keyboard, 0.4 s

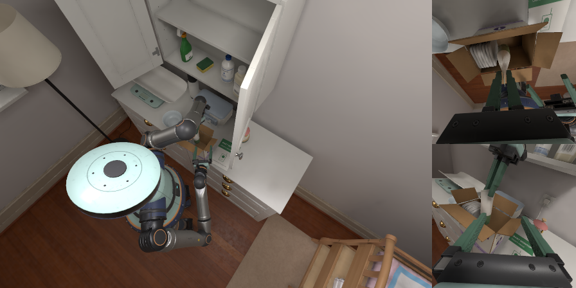R -83 1118 505, 4 23 97, 98 -17 0, 80. L -137 1108 615, -20 95 -25, 80 1 -59, 10. Camera 2202, -1 90 43, 100 1 0

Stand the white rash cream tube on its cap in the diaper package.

L> a1 f71 w1 x2
